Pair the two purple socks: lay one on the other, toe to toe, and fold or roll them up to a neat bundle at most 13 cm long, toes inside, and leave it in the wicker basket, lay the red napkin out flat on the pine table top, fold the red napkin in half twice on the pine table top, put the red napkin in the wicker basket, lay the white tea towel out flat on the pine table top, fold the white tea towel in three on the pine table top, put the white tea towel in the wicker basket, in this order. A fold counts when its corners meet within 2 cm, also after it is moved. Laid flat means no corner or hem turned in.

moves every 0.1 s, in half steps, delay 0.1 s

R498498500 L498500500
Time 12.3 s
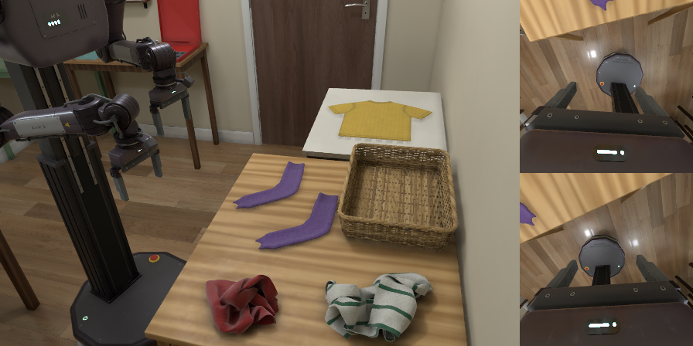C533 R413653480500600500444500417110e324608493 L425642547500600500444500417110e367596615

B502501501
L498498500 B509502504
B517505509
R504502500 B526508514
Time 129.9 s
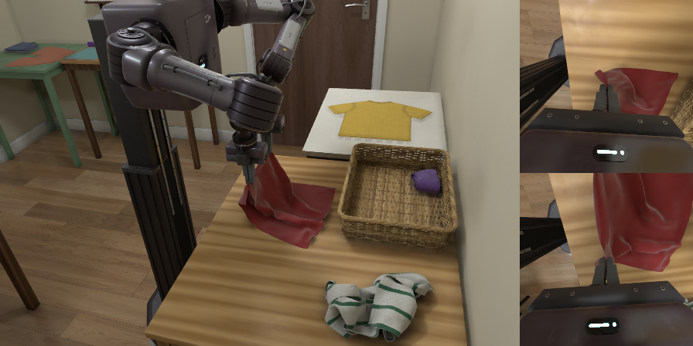C533 R482675509501600503595500469002e492582439 L496675552499600497595500469002e528580616

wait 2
L498498498
R498500498
hold
R498500498
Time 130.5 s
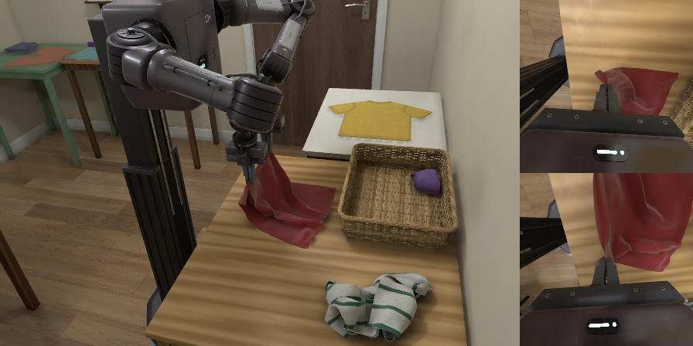C533 R482675509501600503595500469002e492582439 L496675552499600497595500470002e528580616

hold
hold
R492514497502500500500 L492514497
R487532493504500500500 L485532496498500500500
R483542490504500498500 L481542492496500500500
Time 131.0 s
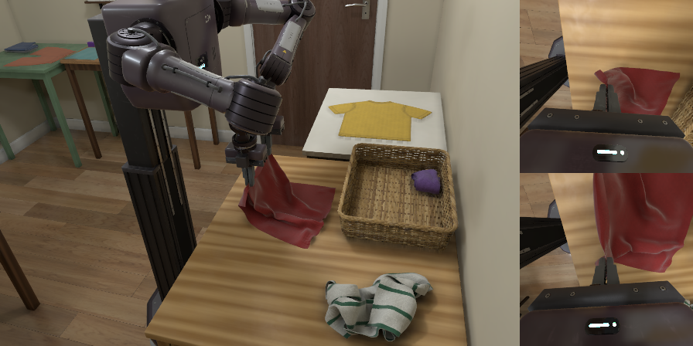C533 R481677509501600504595500470002e492583439 L495677552499600497595500469002e528581616

R477544488504500498500 L479544488496500500500
R474542487 L476542486
R474540485 L474540483
R474538483 L472536481
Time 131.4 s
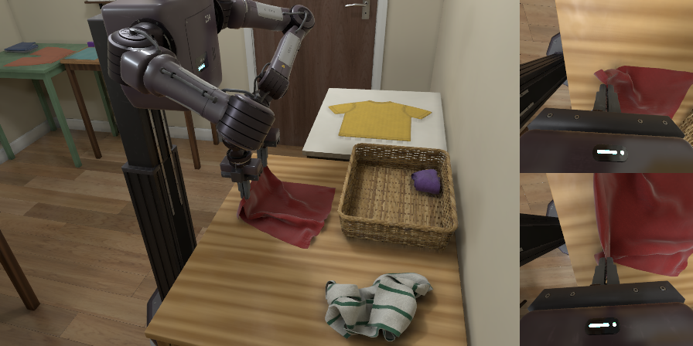C533 R477687506502600505595500470002e487589435 L491687549499600495595500470002e527588614

R474534479e484510484 L472534481
R472530479 L474530479
R472528479 L472528479
R470526479 L470526479
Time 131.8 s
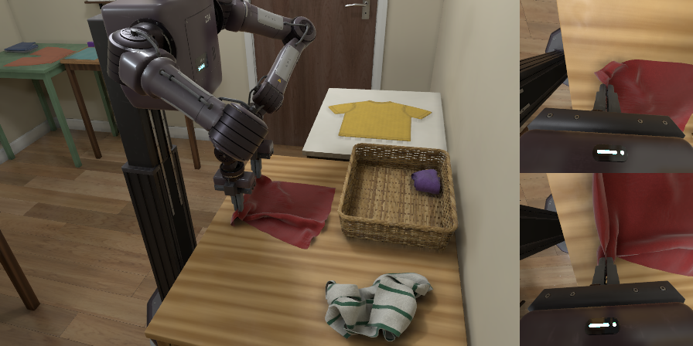C533 R471695502502600506595500469002e484592432 L485694545499600495595500470002e527595606

R469524477e467516473 L471524477
R472522479e456522466 L471520477
R472520479e452522465 L469518477
R474516479e452518467 L474516481
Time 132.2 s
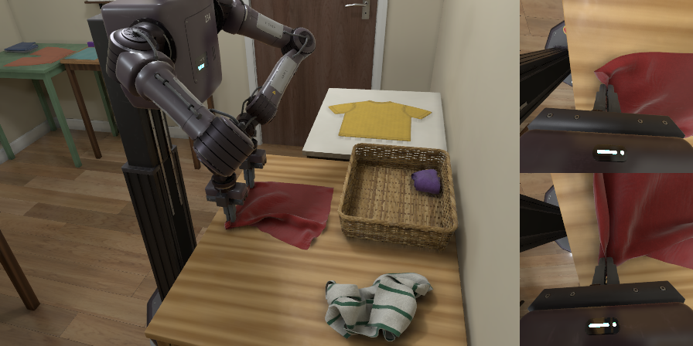C533 R465700497502600506595500469002e476596426 L479700540499600495595500470002e526602599

R476514482e453516471 L478514482
R483510490e464512480 L483510488
R489506493e476508486 L489506493
L496502498
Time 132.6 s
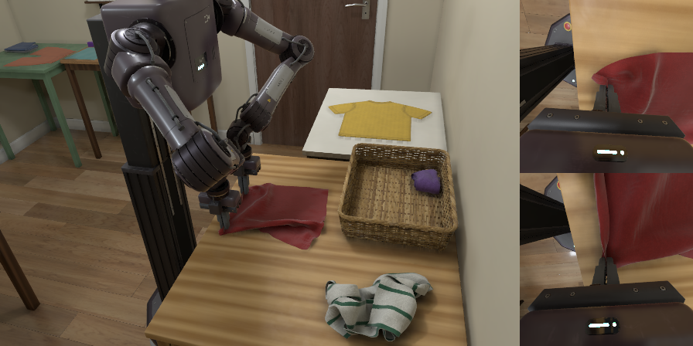C533 R461703494502600506595500469002e467600420 L474703536499600495595500470002e524607593

hold
hold
hold
hold
hold
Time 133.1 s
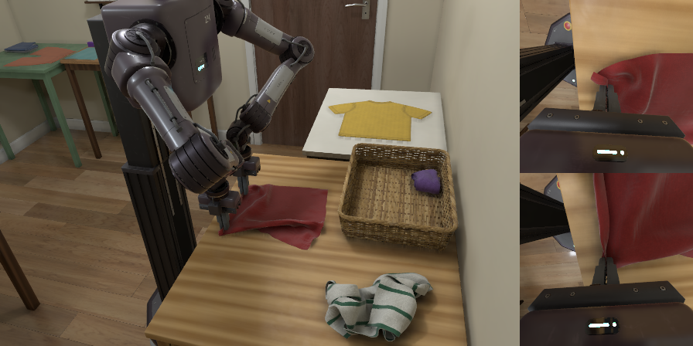C533 R461703493502600506595500469002e465600419 L474703536499600495595500470002e524607593

hold
hold
hold
R498500500500500500528 L500500502500500500528
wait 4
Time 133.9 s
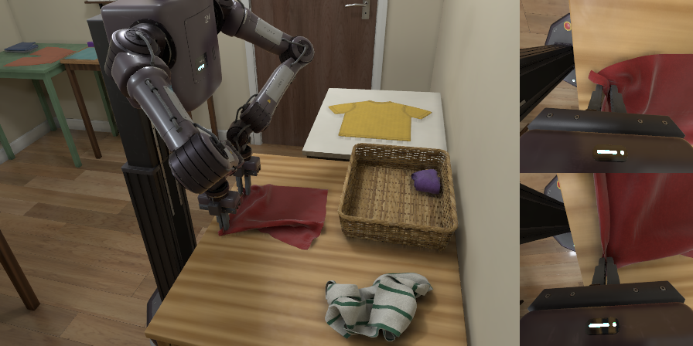C533 R461703493502600506595500469009e465600419 L474703536499600495595500470022e524607593

hold
hold
hold
R494496503 L494496501
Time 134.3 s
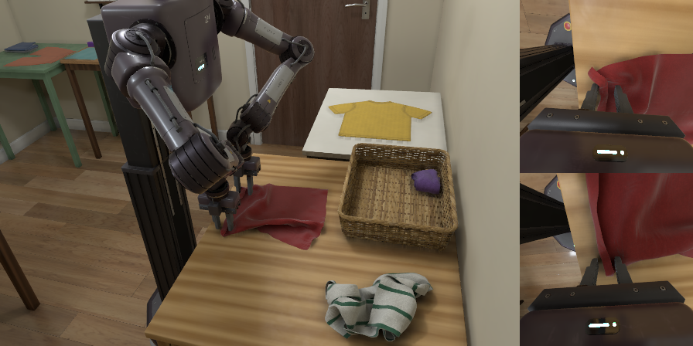C533 R461703493502600506595500469030e465600419 L474703536499600495595500470030e524607593

R485490506 L484490504
R475488509 L475488509
R469492511 L469492511
R467500512 L465500512
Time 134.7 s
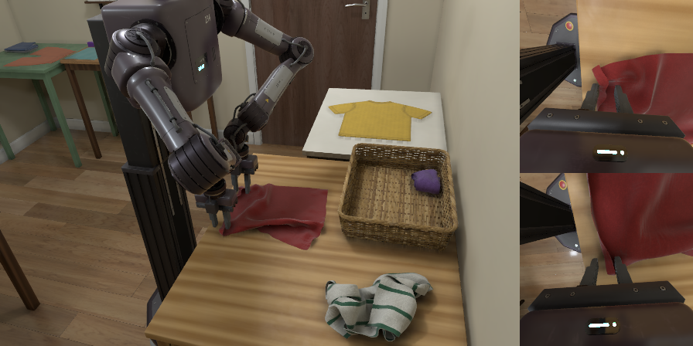C533 R458702494502600506595500470030e465601419 L472701537499600495595500470030e524608593

R469506511e476520499 L469508509
R475512509e469520495 L475512509
R480516504 L481514506
R486510503 L486510503
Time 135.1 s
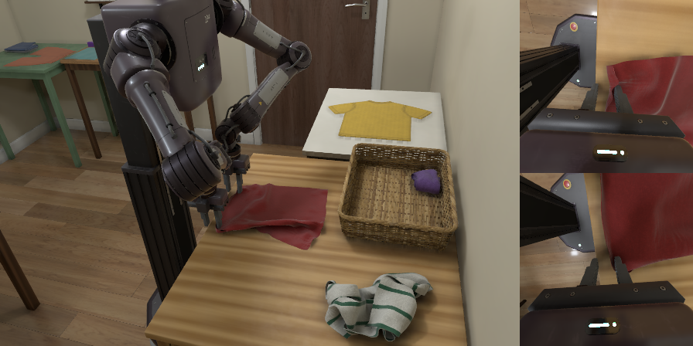C533 R451703496502600506595500469030e460605420 L465703539499600495595500470030e522611592

R492502503
R498488502 L498488502
R500468502 L500468502
R508452499 L508452499
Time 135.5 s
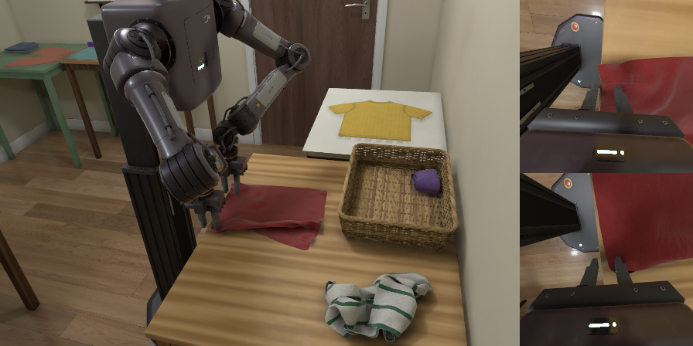C533 R450703497502600506595500469030e460605420 L464703539499600495595500469030e521611592

R521446494 L519444494
R537448492500494500500e522476500 L527448493500494500500
R550458497498484500500 L532462497500484500500
R559470502498476500500 L530476501500476500500
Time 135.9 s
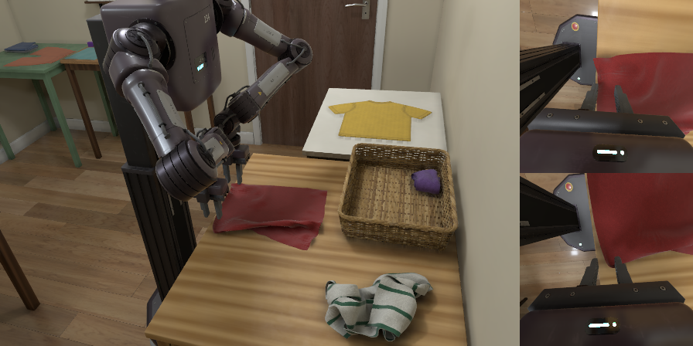C533 R455692496502600506596500471030e461602418 L467692538498600494596500471030e523608592

R561482506498468500500 L521486506502468502500
R561488508498464498503 L515492508502464502503
R561488510498462498500 L515494506502462500500
R561488510498462498504 L515496506502462500504e505488510
